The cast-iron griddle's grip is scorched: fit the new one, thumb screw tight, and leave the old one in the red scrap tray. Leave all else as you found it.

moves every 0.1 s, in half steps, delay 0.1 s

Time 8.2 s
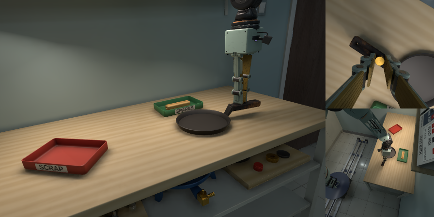C520 R570559426500600500437500423022e626381381

R500500500500418500500
R500500500500418500500
R500500500500418500500
R500500500500418500500
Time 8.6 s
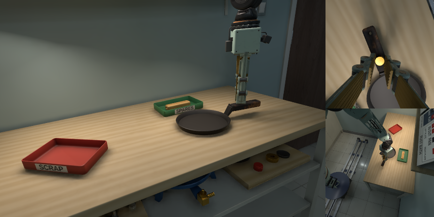C520 R570559426500600500493500400022e626381381

R500500500500418500500
R500500500500418500500
R500500500500420500500
R500500500500420500500
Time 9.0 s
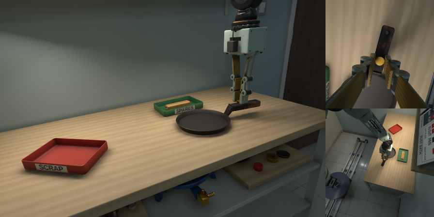C520 R570559426500600500552500415022e626381381

R500500500500418500500
R500500500500418500500
R500500500500418500500
R500500500500418500500
